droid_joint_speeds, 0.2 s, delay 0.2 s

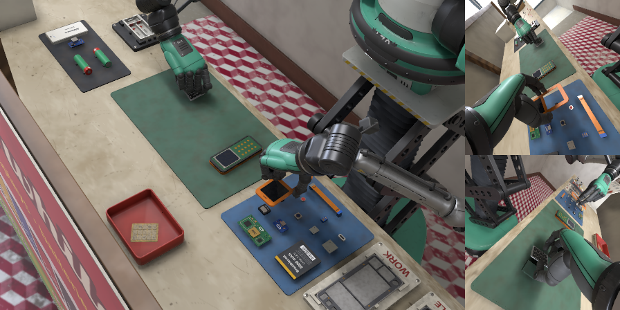R joints 24 69 -21 106 106 -83 -77, 395 -288 13, -1 1 -100, -13 99 1, 14, tips 18 26 106, 17 67 107, 7 43 75, -10 40 66, -22 39 60. L joints 49 43 -40 115 83 -81 -33, 426 79 69, -1 -1 -100, -8 100 -1, 45, tips 15 -16 124, 24 -76 125, 6 -76 125, -10 -43 57, -21 -41 52. Torso joints 219. Base. Camera 927 532 886, -42 -51 -75, -81 59 5

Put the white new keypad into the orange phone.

[0.02, -0.07, -0.05, 0.11, -0.09, 0.05, 0.13, 0.85, 0.000, 0.000, 0.000, 0.000, 0.000, 0.000, 0.000, 0.000, 0.000, 0.000, 0.000, 0.000, 0.000, 0.000, 0.000, 0.00, 0.00, 0.00, 0.00, 0.00, 0.00, 0.00, 0.68, 0.000, 0.000, 0.000, 0.000, 0.000, 0.000, 0.000, 0.000, 0.000, 0.000, 0.000, 0.000, 0.000, 0.000, 0.000, 0.000, 0.000, 0.000, 0.00]
